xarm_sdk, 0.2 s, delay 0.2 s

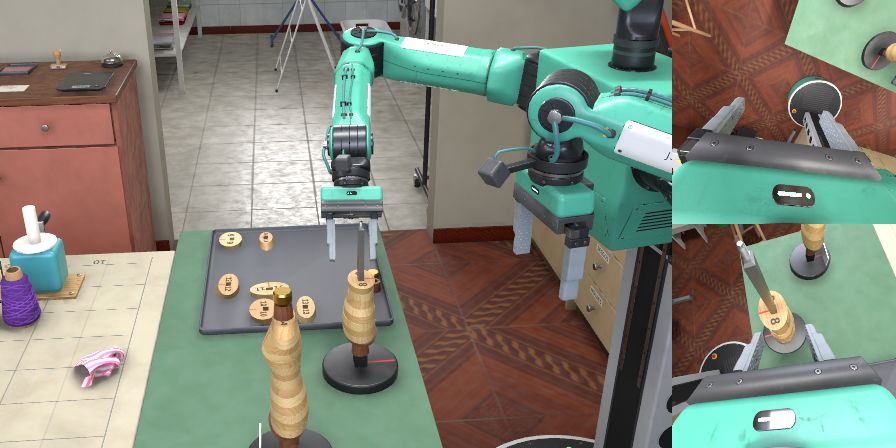R 555 -17 1038, 16 63 -76, 97 -24 1, 61. L 431 416 1226, 0 0 -100, 0 -100 0, 110. Base. Camera 906 1200 1714, -23 -87 -44, -97 26 -1
right.set_servo_cartesian([555.2, -17.3, 1038.2, 179.5, -40.3, 76.3])
right.set_gripper_position(469)
left.set_servo_cartesian([430.6, 416.4, 1226.4, 179.9, 0.1, 0.0])
left.set_gripper_position(850)
base.move(0.0, 0.0, 0.0)

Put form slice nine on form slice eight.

right.set_servo_cartesian([580.1, -93.5, 1026.7, 179.6, -40.2, 52.1])
left.set_servo_cartesian([431.1, 416.7, 1227.2, 180.0, 0.1, 0.0])
base.move(-0.1, 0.0, 0.0)
